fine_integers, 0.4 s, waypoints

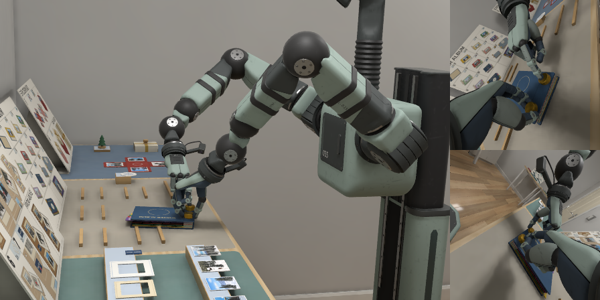R 486 -111 36, 1 11 -99, 0 99 11, 0, tips 27 65 79, 24 92 102, 5 33 54, -9 32 49. L 486 5 35, 5 -3 -100, -81 58 -6, 16, tips 15 -24 104, 19 -54 106, 5 -52 105, -9 -36 47. Base. Camera 728 1394 469, -22 -96 -19, -97 22 3
48608,-11101,3556,-38,31299,1730,0,2740,6533,7916,2437,9184,10239,470,3345,5383,-857,3180,4928,48643,479,3465,-14292,27640,-843,1621,1513,-2443,10415,1851,-5406,10558,516,-5241,10493,-851,-3609,4677,0,0,0

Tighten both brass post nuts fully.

48584,-11307,2842,80,31399,1237,0,2813,6511,7990,2330,8534,10442,472,3346,5373,-871,3187,4977,48642,491,3459,-14168,27708,-816,1684,1543,-2345,10413,1872,-5522,10561,513,-5348,10496,-849,-3613,4669,-10,-58,3
